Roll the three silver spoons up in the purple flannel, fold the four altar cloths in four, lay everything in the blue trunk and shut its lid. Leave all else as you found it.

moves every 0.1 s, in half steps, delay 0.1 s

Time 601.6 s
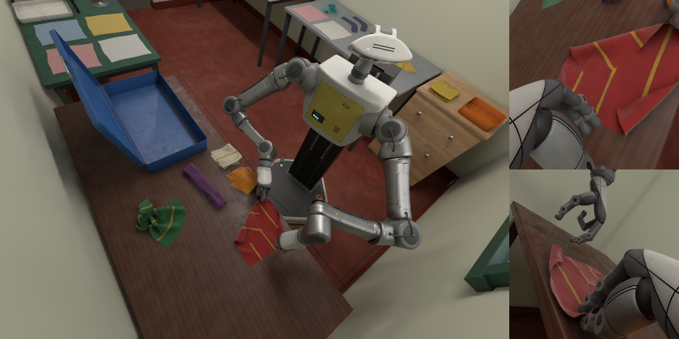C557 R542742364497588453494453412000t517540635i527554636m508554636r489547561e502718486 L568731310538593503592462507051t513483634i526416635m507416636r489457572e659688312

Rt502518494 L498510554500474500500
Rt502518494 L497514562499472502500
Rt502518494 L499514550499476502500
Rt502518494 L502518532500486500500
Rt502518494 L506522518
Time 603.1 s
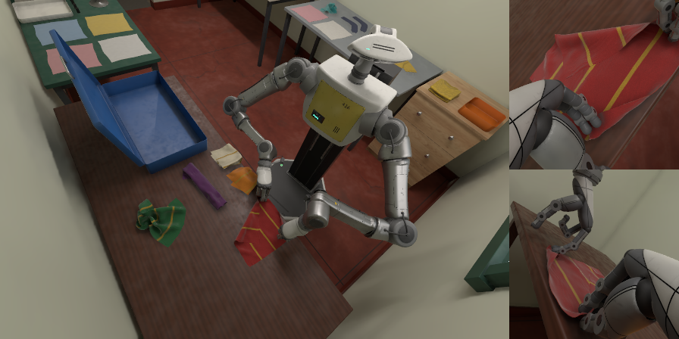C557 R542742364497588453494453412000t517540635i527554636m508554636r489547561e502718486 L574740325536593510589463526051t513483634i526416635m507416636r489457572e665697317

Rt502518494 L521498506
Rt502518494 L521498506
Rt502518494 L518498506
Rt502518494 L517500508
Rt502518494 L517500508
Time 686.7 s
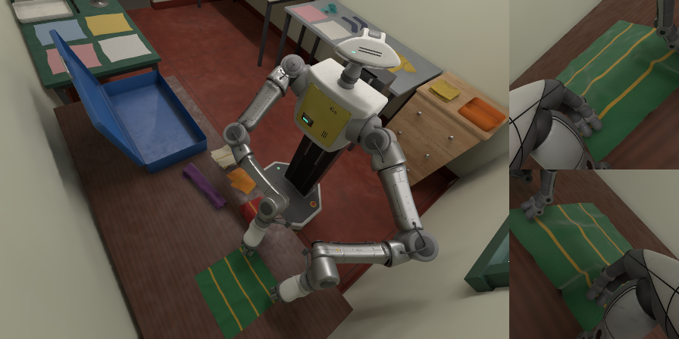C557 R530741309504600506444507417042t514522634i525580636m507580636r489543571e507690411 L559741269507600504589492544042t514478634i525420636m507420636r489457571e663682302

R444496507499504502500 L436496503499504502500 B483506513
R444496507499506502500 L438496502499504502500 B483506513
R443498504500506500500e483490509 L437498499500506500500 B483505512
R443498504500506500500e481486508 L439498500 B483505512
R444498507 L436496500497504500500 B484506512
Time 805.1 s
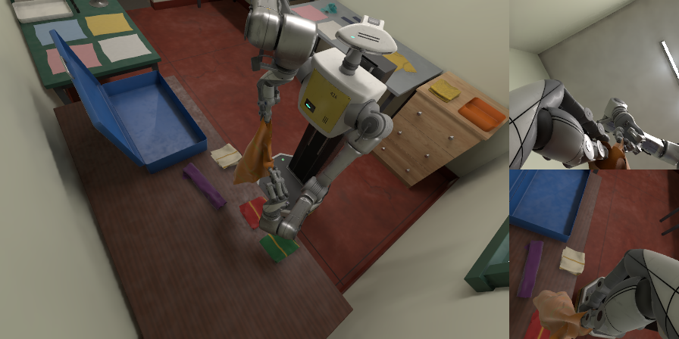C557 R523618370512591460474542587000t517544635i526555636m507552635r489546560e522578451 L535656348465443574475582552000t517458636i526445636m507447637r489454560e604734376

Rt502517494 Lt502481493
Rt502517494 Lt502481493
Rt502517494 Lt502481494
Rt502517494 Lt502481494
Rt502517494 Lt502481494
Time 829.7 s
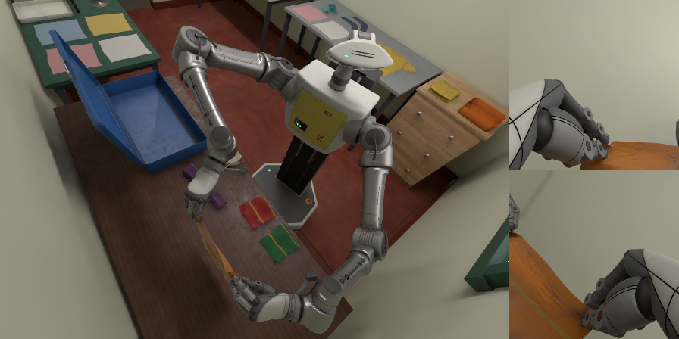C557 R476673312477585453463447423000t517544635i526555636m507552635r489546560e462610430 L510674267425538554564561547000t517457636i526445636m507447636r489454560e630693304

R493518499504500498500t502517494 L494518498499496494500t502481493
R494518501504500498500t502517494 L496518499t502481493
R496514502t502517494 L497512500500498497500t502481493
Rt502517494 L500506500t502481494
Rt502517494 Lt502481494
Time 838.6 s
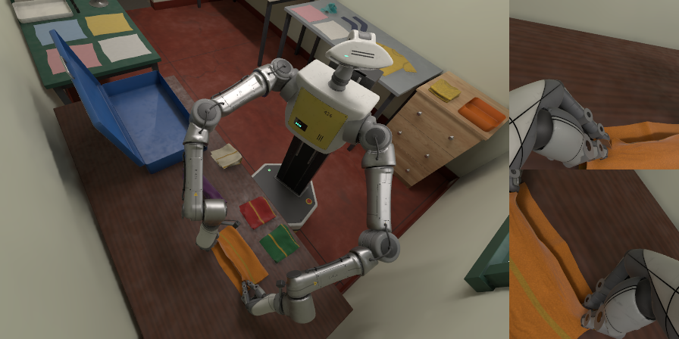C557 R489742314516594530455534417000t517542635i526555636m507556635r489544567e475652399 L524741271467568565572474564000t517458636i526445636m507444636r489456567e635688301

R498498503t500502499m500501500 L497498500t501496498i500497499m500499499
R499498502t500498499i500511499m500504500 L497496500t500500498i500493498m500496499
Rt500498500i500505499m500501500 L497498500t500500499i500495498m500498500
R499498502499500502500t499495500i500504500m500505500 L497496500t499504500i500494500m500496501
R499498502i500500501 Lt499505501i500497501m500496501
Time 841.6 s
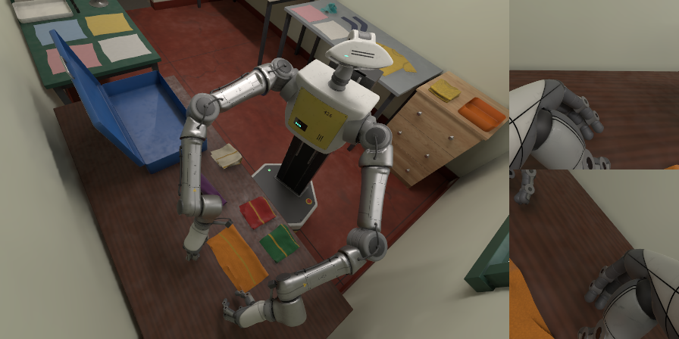C557 R476737303502600504452505412031t515527634i526575635m507575635r489544571e473645401 L511737260455577545575505566031t515473634i525426635m507425635r489456571e628690302

R502442507500510500500 L504442508485500506500
R503432505500510500500 L504432508483500505500
R503434505500510500500 L505434509485500503500
R502458504 L502456507490500503500
R502484504 L501484506
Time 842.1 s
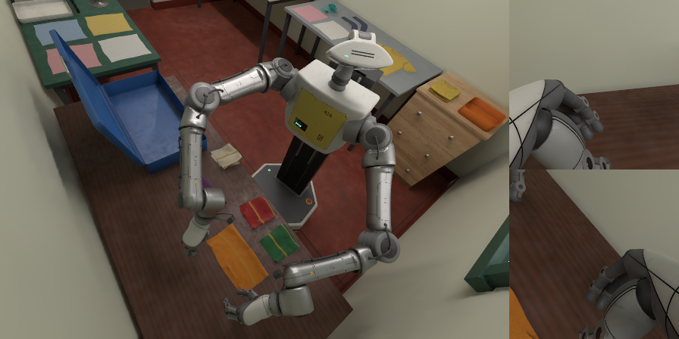C557 R477722303502600503445504416031t515527634i526575635m507575635r489544571e472635402 L512722261452581534574517565031t515473634i525426635m507425635r489456571e635685300

hold
hold
hold
R505498504500502497500
R512498504499504492500
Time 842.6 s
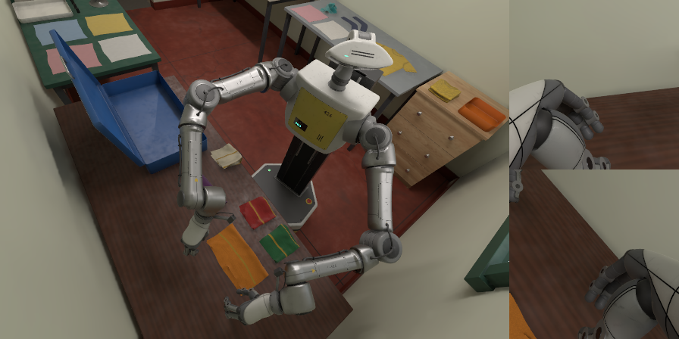C557 R477722303503600504445504417031t515527634i526575635m507575635r489544571e472635402 L512722261451581534574517565031t515473634i525426635m507425635r489456571e635686300

R523498503495508483500e499506502
R536496503493512474500e496510502
R548492500492518465500e495514503
R557490499491522457500e493514505 L500496503
R564482497490526449500e491514508
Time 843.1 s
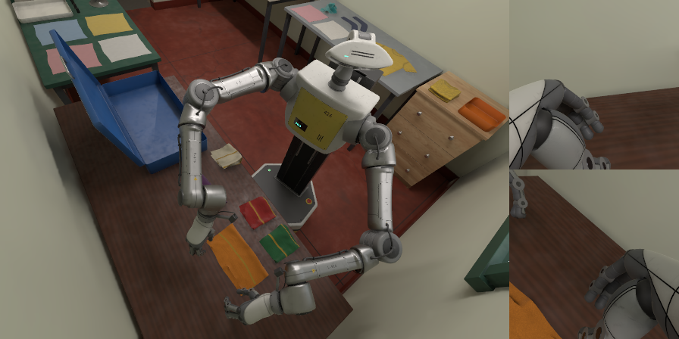C557 R487721303524597497438513423031t515527634i526575635m507575635r489544571e471636404 L512722261452581534574517565031t515473634i525426635m507425635r489456571e635686300

R568472495490532439500e487518513
R569460493489540430500e485516516
R566450488491546424500e484522518
R555436485493550418500e482524519
R543428481495556412500e480524525
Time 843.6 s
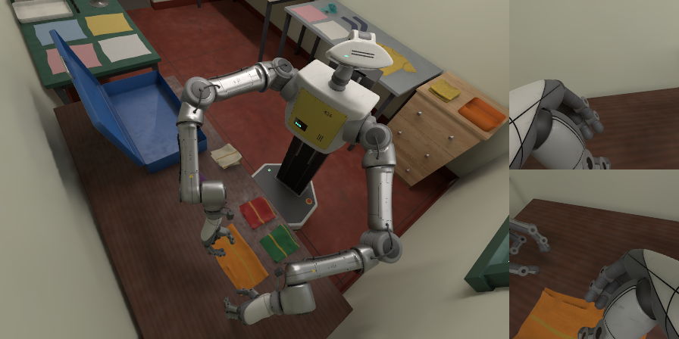C557 R506710299569567473432547444031t515527634i526575635m507575635r489544571e467638408 L512721261451581534574517565031t515473634i525426635m507425635r489456571e635685300

R526420477497562406500e481524524
R503416474501568402500e479524530
R479418475506570398500e479526530 Le493498499
R453426478512574395500e477528533
R432438482517578391500e480524532 Le492492501
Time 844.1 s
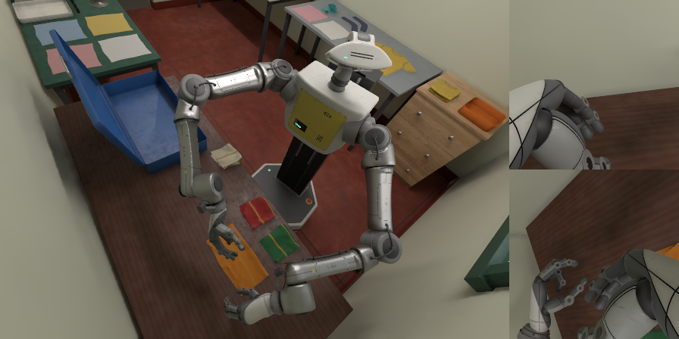C557 R508688290570504428471593477031t515527634i526575635m507575635r489544571e462640416 L512721261451581534574517565031t515473634i525426635m507425635r489456571e635685300

R413462490521580389500e480528532
R397484498524580389500e482526532 Le493500499
R387506511527582389500e483522535
R388528526529582393500
R393540538530578397500
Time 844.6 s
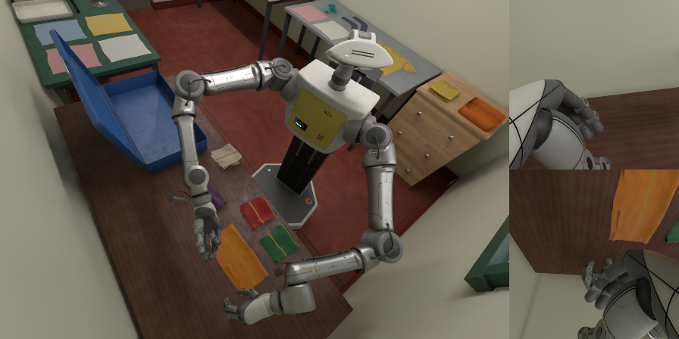C557 R480682287494490401556582488031t515527634i526575635m507575635r489544571e457644425 L512722261452581534574517565031t515473634i525426635m507425635r489456571e635685300

R400548549531576402500e486506534
R415550560533574409500e488502531
R431552568534570415500
R449548574533564422500e491488528
R465542577533558429500e492486527
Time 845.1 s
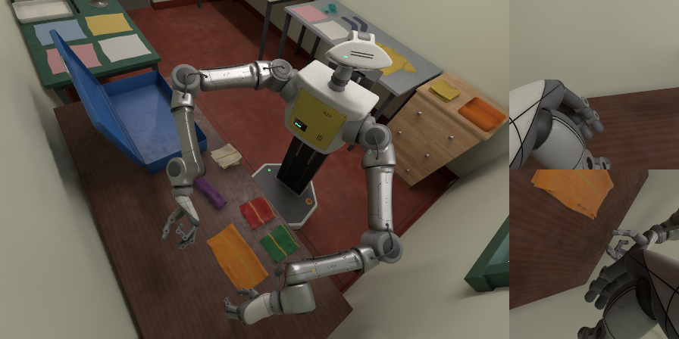C557 R455698303447545429584526453031t515527634i526575635m507575635r489544571e453644435 L512721261452581534574517565031t515473634i525426635m507425635r489456571e635685300

R485536577532552434500e493486525
R502530578533546439500e494484523
R515524575532540444500e495486519
R526518571531534448500e496486518
R532514566530530452500e497490520
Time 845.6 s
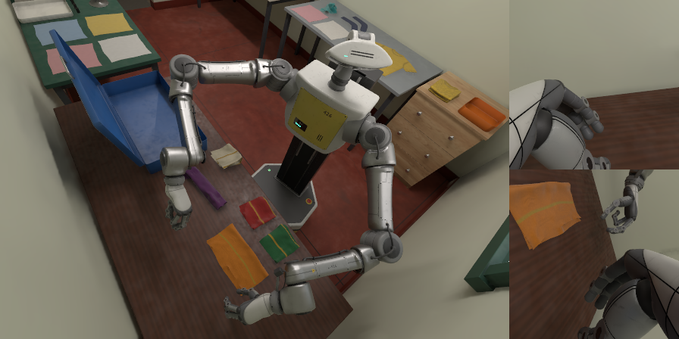C557 R454708324463588469564500423031t515527634i526575635m507575635r489544571e451640444 L512721261452581534574517565031t515473634i525426635m507425635r489456571e635685300

R536508561528524458500
R536502554524520463500
R535500546521514470500
R530496536517510475500
R525496527513508480500
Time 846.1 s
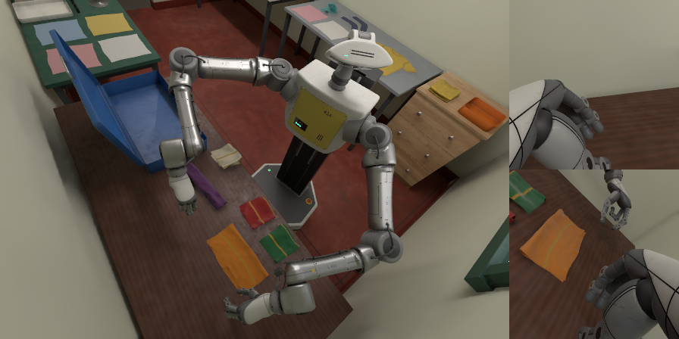C557 R464711339492599494548499412031t515527634i526575635m507575635r489544571e450638449 L512721261452581534574517565031t515473634i525426635m507425635r489456571e635685300

R518496519508506486500
R509498512505502494500
R503498505
hold
hold
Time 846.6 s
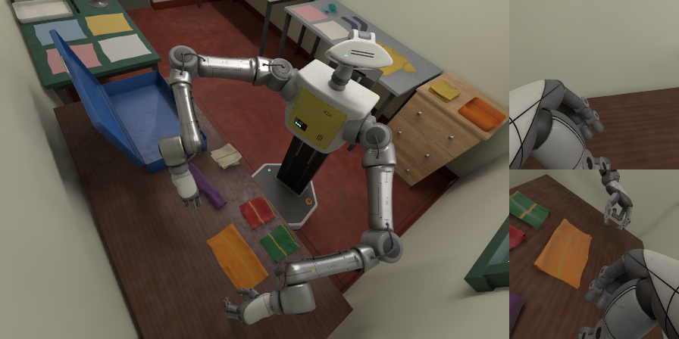C557 R467710343500600500545500411031t515527634i526575635m507575635r489544571e450638450 L512721261452581534574517565031t515473634i525426635m507425635r489456571e635685300

hold
hold
hold
R503496500
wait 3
R507502495 L511496511495512496500
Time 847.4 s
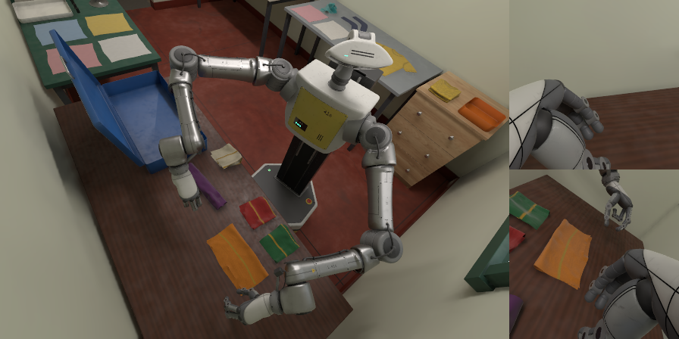C557 R467710342500600500545500411031t515527634i526575635m507575635r489544571e450638449 L512721261452581534574517565031t515473634i525426635m507425635r489456571e635685300

R511504486500498500500 L520494520491524493500
R513506480 L524492524488530493500
R515506478500496500500 L526492525488530493500
R516508480e506508469 L523494526489530494500
R517508478e508504468 L522494527489530494500
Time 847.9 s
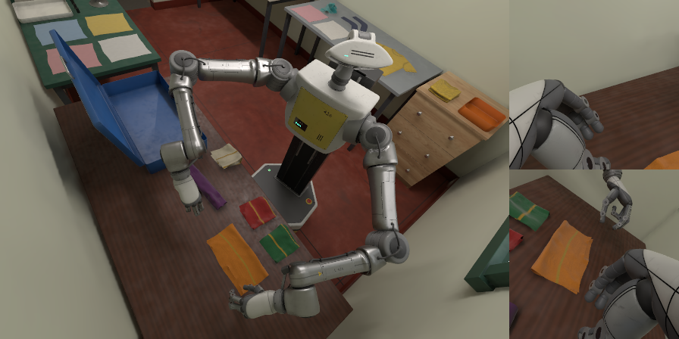C557 R470712337500600500547500412031t515527634i526575635m507575635r489544571e451640444 L518721267465587535588518543031t515473634i525426635m507425635r489456571e637680298

R516506477499498502500 L520494526488530493500
R519506476500496500500 L519494528488530493500
R520510478500496500500 L516496528488530496500
R519510476500496500500 L516496528488530496500
R520510475 L516496528488530496500
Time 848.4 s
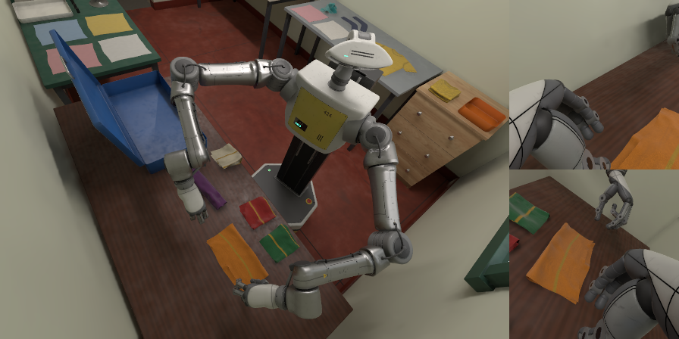C557 R475715331500600501550501413031t515527634i526575635m507575635r489544571e453642436 L523720273478592533597517516031t515473634i525426635m507425635r489456571e638678297

R521510476497496500500 L516496528489530494500
R521510476 L513496528489530494500
R523510475500496500500t500499500i500501500m500501500 L511496529488530496500t500501500i500499500m500499500
R522512472500496500500 L512498530487532497500
R524512470t500498500i500502500m500502500 L512500530487532497500i500499500
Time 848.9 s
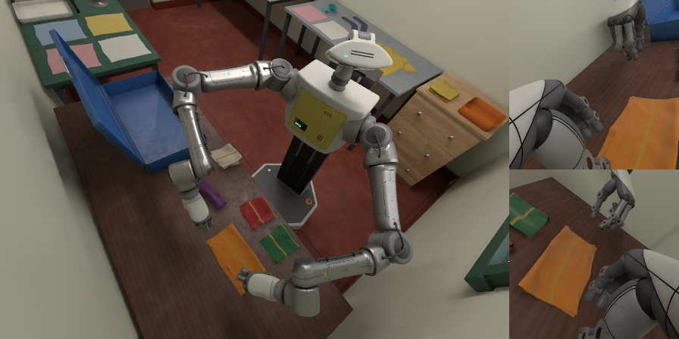C557 R480718323500600500552500415033t515526634i526575635m507575635r489544571e456645428 L527720280490596527598514487032t515473634i526425635m507425635r489456571e636676297

R526512470499496502500e515514458 L510502533487534497500t500502500i500498500m500498500
R526512470e519512459 L510506536486536499500
R528514468498496499500t500498500i500502500m500502500e522514456 L510510539486536502500t500502500i500498500m500498500
R530516468498496499500e522522459 L510512539486536502500
R532516466497496500500t500497500i500502500m500503500e525522456 L507512539486536502500t500502500i500498500m500498500
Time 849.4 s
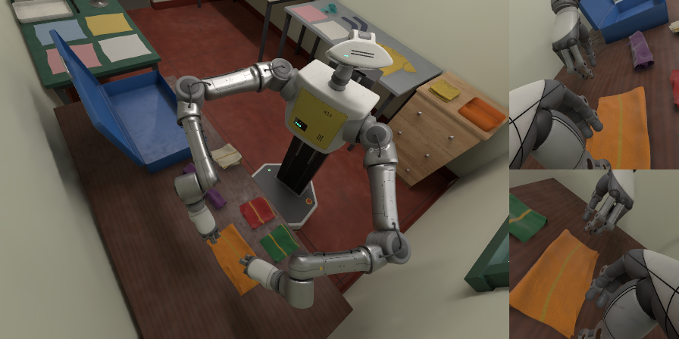C557 R487722314501600500555500417038t514524634i526578635m507578635r489544571e460648418 L530723288497599516589510455037t514476634i526423635m507422635r489456571e634677297

R532518466499496502500t500498500m500501500 L505514539485534503500
R532518466500496500500t500497500i500502500m500502500 L500516538488532503500t500503500i500498500m500498500
R532520469498496499500t500499500 L499520537489530501500t500502500
R530518468t500498500i500503500m500503500 L497516533490526503500t500502500i500498500m500498500
R531520471499498502500i500501500m500501500 L495518532492522501500
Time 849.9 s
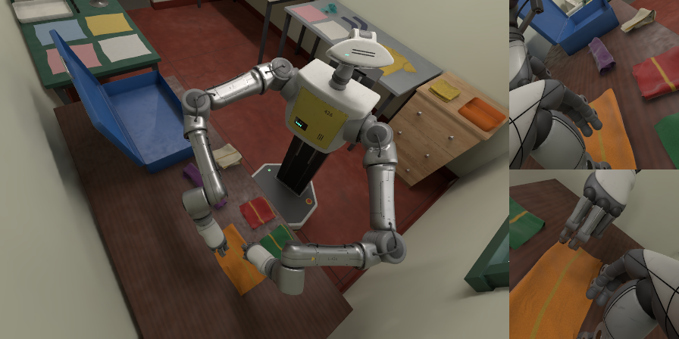C557 R495728305501600500558499419043t514521634i526581636m507581635r489544571e467654408 L530728297497600505572506431042t514478634i526420635m507420635r489456571e632678298

R531520471499496502500t500498500i500502500m500502500 L492518527494518498500t500502500i500498500
R531520471 L489518524497514498500
R532522469 L485522522497510498500
R535524469500498500500 L484524523497508498500
R532526472e542520459 L485524522498506499500
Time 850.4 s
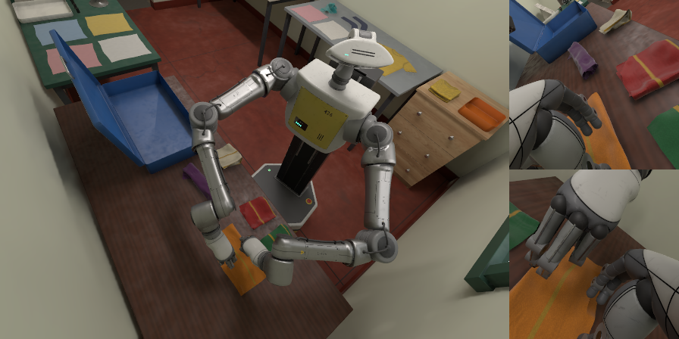C557 R503734296501600500560500420047t513519634i526583636m507583635r489544571e476660399 L527734302499600502563502423045t514480634i526418635m507419635r489456571e626681299

R529524477e537520466 L487524520498506499500
R520520485 L492524514e482508504
R509520495 L495520509
R504520501 L498518506
R500518503 L499518504
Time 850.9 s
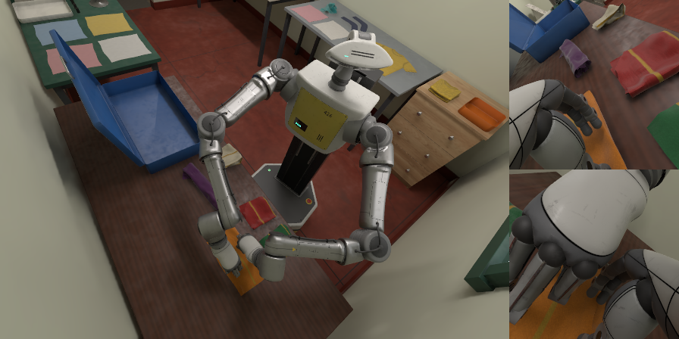C557 R508741292501600500560500420047t513519634i526583636m507583635r489544571e481664394 L525740305500600501561501421045t514480634i526418635m507419635r489456571e623684300

R500516503 L499516502
R500514503 L502514501
L502508501
R501500506
hold
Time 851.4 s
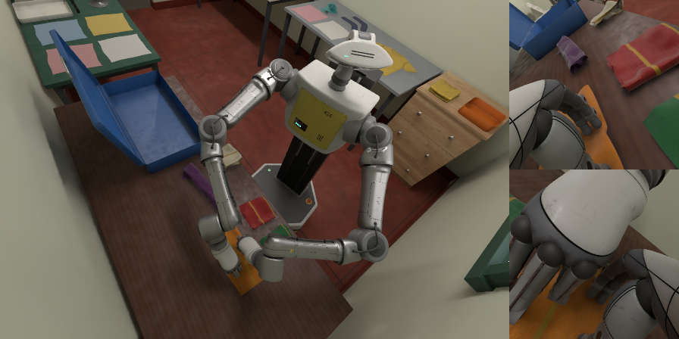C557 R508744292501600500560500420047t513519634i526583636m507583635r489544571e482666394 L525743305500600501561501421045t514480634i526418635m507419635r489456571e623685301

hold
L500498503
hold
R500498503 L500500503
R500502503
R502504504 L500502503
R502506504 L500504503
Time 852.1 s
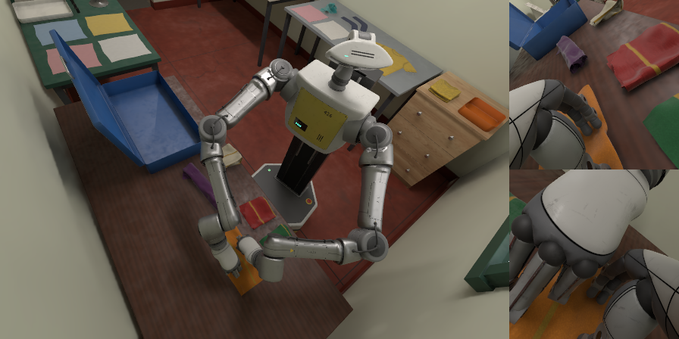C557 R508744292501600500560499420047t513519634i526583636m507583635r489544571e482667394 L525744305500600501561501421045t514480634i526418635m507419635r489456571e623686301

R502506504 L500504503
L500504503
Lm500499500
hold
Rm499500501 L499504502
Lm499499500
Rm500501501
R499506504
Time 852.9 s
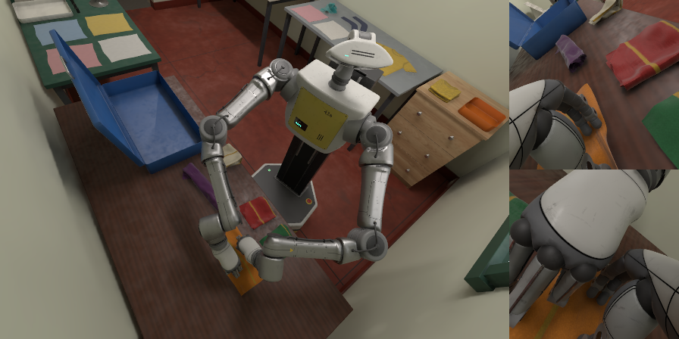C557 R508744292500600499560499420047t513519634i526582635m507582635r489544571e483667394 L525745305500600501561501421046t514480634i526418635m506418635r489456571e622686301

R499506504500500500500
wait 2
Rt501503500i500497500m500497500 Lt501497500i500503500m500503500
Rt501505500i500495500m500495500 Lt501495500i500504500m501504500
Ri500495500 Li500504500m501504500
Ri500495500m500495500 Li500504500m500504500
Rt501504500i500495500m500495500 Lt501496500i500504500m500504500
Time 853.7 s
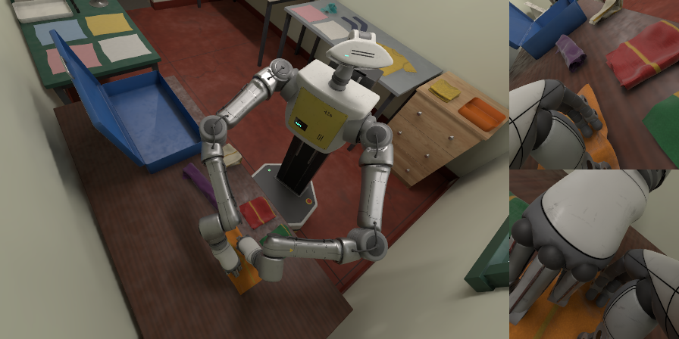C557 R508744292500600499560499420039t514521634i526577635m507577635r489544571e483667394 L525745305500600501561501421039t514478634i526422635m507423635r489456571e622686301

Rt501504500i500495500m500495500 Lt501496500i500504500m500504500
Rt501504500i500495500m500495500 Lt501496500i500504500m500504500
Rt501505500i500495500m500495500 Lt501495500i500504500m500504500
Ri500495500m500495500 Li500504500m500504500
Rt501505500i500495500m500495500 Lt501495500i500505500m500504500
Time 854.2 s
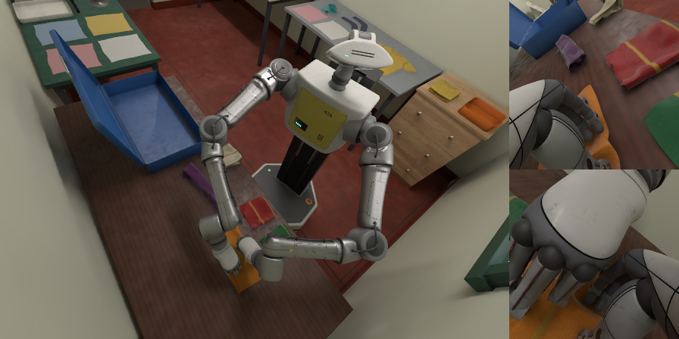C557 R508744292500600499560499420028t514525634i526570636m507569635r489544571e483667394 L525745305500600501561501421029t514474634i526428635m507429635r489456571e622686301

Rt501505500i500495500m500495500 Lt501495500i500505500m500504500
Rt501505500i500494500m500495500 Lt501495500i500505500m500504500
Rt501505500i500494500m500495500 Lt501495500i500505500m500505500
Rt501506500i500494500m500495500 Lt501495500i500505500m500505500
Rt501506500i500494500m500495500 Lt501495500i500505500m500505500
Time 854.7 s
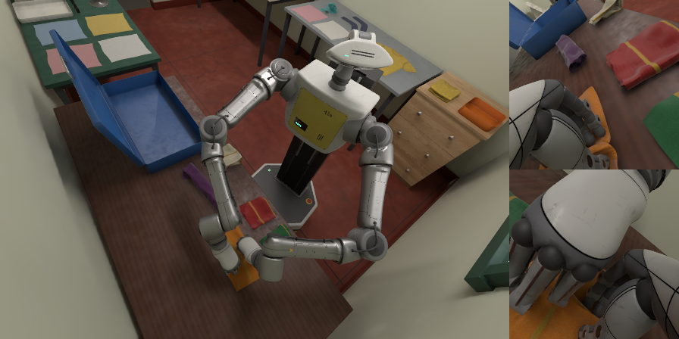C557 R508744292500600499560499420015t515530634i526562636m507561635r489544571e483667394 L525744305500600501561501421017t515469634i526435636m507436635r489456571e622686301

Rt501506500i500494500m500495500 Lt501494500i500506500m500505500
Rt501506500i500493500m500495500 Lt501494500i500506500m500505500
Rt501506500i500493499m500495500 Lt501494500i500506500m500505500
Rt501507500i499494499m500495500 Lt501493500i499506500m500505500
Rt501507500m500495500 Lt501493499i499507499m500506499
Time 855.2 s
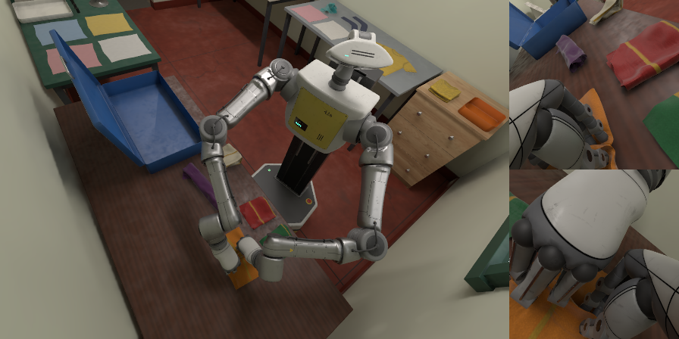C557 R508744292500600499560499420002t516536635i526554636m507554636r489544571e483667394 L525744305500600501561501421005t516464635i526443636m507442636r489456571e622686301

Rt501507498i499496499m500497499 Lt500498499i500507498m500506499
R500506503t502515495i498492497m499494497r500500498 Lt501492498i499504499m499503499
Rt503522492i496489495m499491494r500500497 L502504504t502484496i498506498m499506497r500500498
Rt503523492i496490496m499491495r500500497 Lt503477493i497508497m499508495r500500497
R499506504t503523492r500500497 Lt503476492i497510496m499509495r500500497
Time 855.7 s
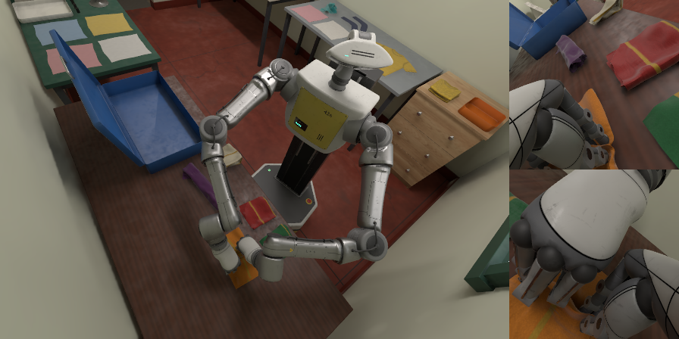C557 R508744292500600500560500420000t516538635i525551635m508551635r489544568e483667394 L525744305499600501561501421000t516462635i526446636m507445635r489456569e622686301

Rt503523492r500500497 L500506503t503477492m499509495r500500497
Rt503523492r500500497 Lt503477492r500500497
Rt503522492r500501497 Lt503477492r500500497
Rt503522492r500501497 Lt503477492r500499497
Rt503522492r500501497 Lt503477492r500499497
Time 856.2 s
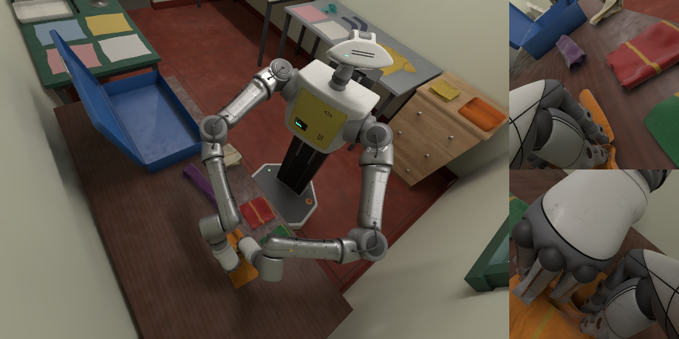C557 R508744292500600500560499420000t516538635i525552635m508552635r489545564e483667394 L525744305500600501561501421000t516462635i526446636m508446635r489456565e622686301

Rt503522492r500501497 L502506504t503477492r500499497
Rt503522492 Lt503477492r500499497
Rt503522492r500501499 Lt503477492
Rt502521493m498492496r500501499 L502504504t502479492m498508496r500499499
R499504504t502520493i498491496m498493496 L502502504t502480493i497509496r500499499
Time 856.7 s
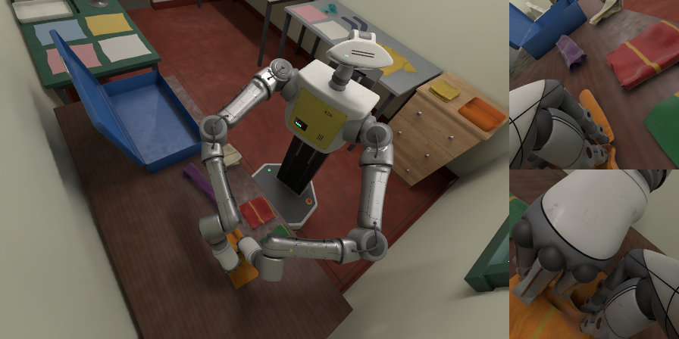C557 R508744292500600500560499420000t516538635i525552635m508552635r489546561e483667394 L525744305500600501561501421000t516462635i526446636m507446635r489454561e622686301

R498500506t502519494i498492497 L502500504t502481494i497509497m499507497
R498498506t502518494 L500496503t502481494
R499494504498498499500t502518494 L502492504t502482494i498508497m500506497
R499490504t502517495m499494497 L502490504499502502500t502482494
R499486504t502517495 L502488504t502482494
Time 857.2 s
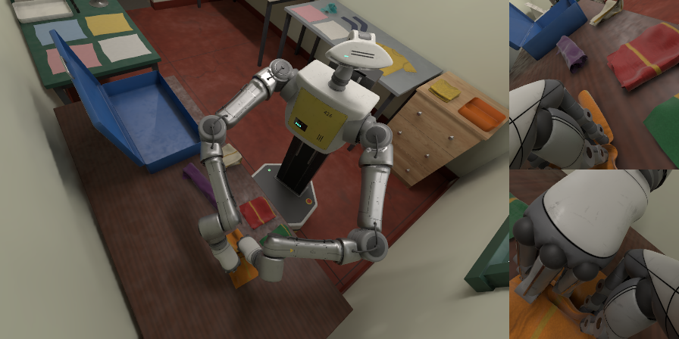C557 R508744292501600499561499421000t516538635i526552635m506551635r489547560e482666394 L525743305499600501561501421000t516461635i526446636m507446635r489454560e623686301

R499484504t502517495 L500486503500500500500t502482494
R499484504t502516495i498492497 L500484503t502483494
R498484503t502516495 L500484503t502483494
R499482504t502516495 L500482503t502483494
R500480503t502516495i497493497 L500480503t502483495
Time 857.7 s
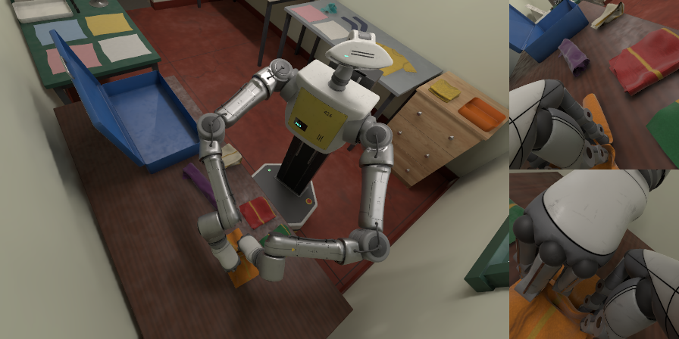C557 R508740292501600499561499421000t517539635i527552635m506551635r489547560e481664395 L525740305499600501561501421000t516462635i526446636m507446635r489454560e623684300

R500478503t502516495 L502478504t502483495
R500476503t502516495 L502476504t502483495
R499474504t502516495 L500476503t502483494
R499474504t502516495 L500474503t502483494
R500474503t502516495 L500474503t502483494
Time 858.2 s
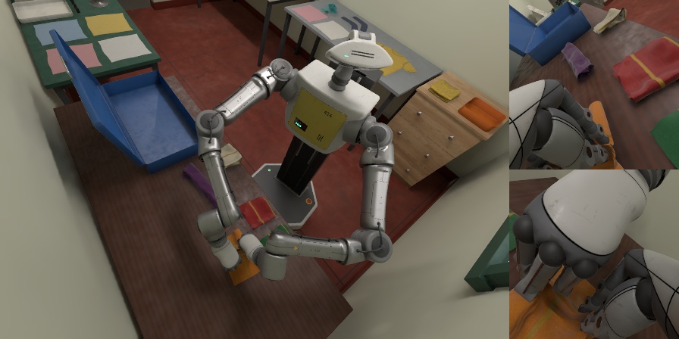C557 R508734292501600499561499421000t517539635i526552635m506551635r489547560e479661396 L525734305499600501561501421000t516461635i526446636m507446635r489454560e623681299

R500472503t502516495 L502472501t502483495
R499472504t502516495e501482496 L502472501t502483495
R499472504t502516495e502480494 L500472503t502483495
R500470503t502516495e501488498 L499472504t502483494
R500470503t502516495e501492498 L502470504t502483494
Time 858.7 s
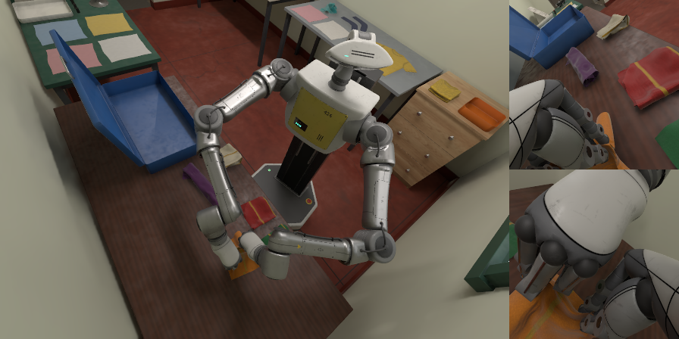C557 R508727292501600499561499421000t517539635i526552635m506551635r489547560e478656396 L525727305499600501561501421000t517461635i526446636m507446635r489454560e624678298

R499468504t502516495 L502468504t502483494
R500466503t502516495 L500466503t502483495
R500466503t502516495 L500466503t502483495
R500466503t502516495 L500466503t502483495
R499464504t502516495 L500466503t502483494
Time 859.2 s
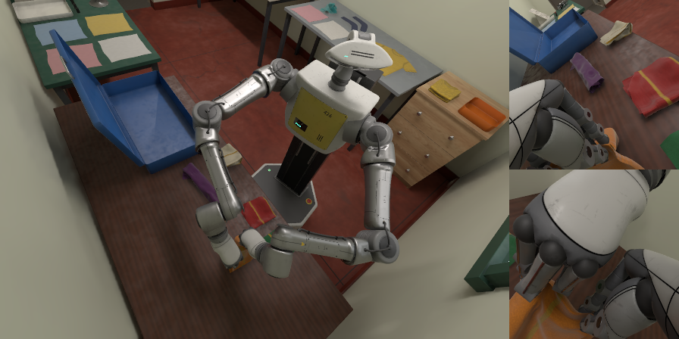C557 R508719292501600499561499421000t517539635i526552635m506551635r489547560e477652396 L525719305499600501561501421000t517461635i526446636m507446635r489454560e624674297

R499464504t502516495 L500464503t502483494
R500470503t502516495 L502470504t502483494
R500484503t502516495 Lt502483495
Rt502516495 L500496503t502483495
Rt502516495 Lt502483495
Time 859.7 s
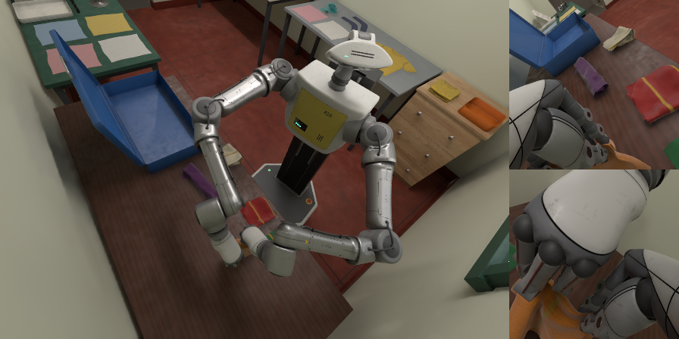C557 R508714292501600499561499421000t517539635i527552635m506551635r489547560e476649397 L525714305499600501561501421000t517461635i526446636m507446635r489454560e624672296

Rt502516495 Lt502483494
R499498504t502516495 Lt502483494
Rt502516495 Lt502483494
Rt502516495 Lt502483495
Rt502516495 Lt502483495
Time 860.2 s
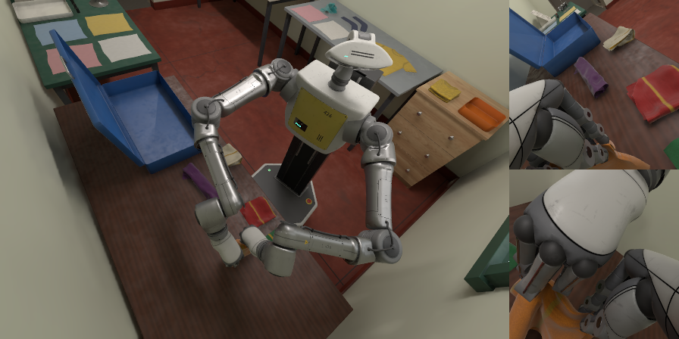C557 R508714292501600499561499421000t517539635i527552635m506551635r489547560e476649397 L525714305499600501561501421000t517461635i526446636m507446635r489454560e623672296

Rt502516495 Lt502483495
Rt502516495 Lt502483494
Rt502516495 Lt502483494
Rt502516495 Lt502483494
Rt502516495 Lt502483495
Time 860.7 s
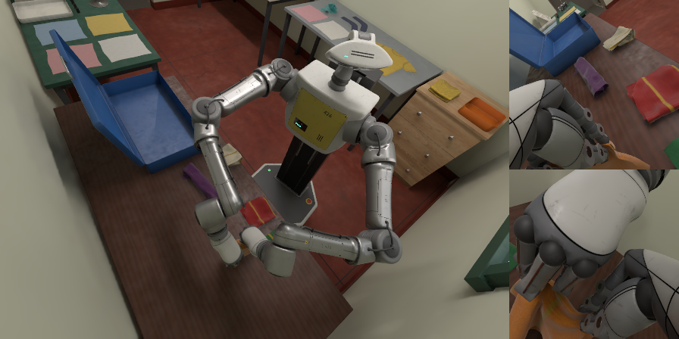C557 R508714292501600499561499421000t517539635i527552635m506551635r489547560e476649397 L525714305499600501561501421000t517461635i526446636m507446635r489454560e623672296

Rt502516495 Lt502483495
Rt502516495 L500498503t502483495
R497492508t502516495 L499490507t502483494
R496482512t502516495 L496482512t502483494
R493474515t502516495 L495476516t502483495e491486498
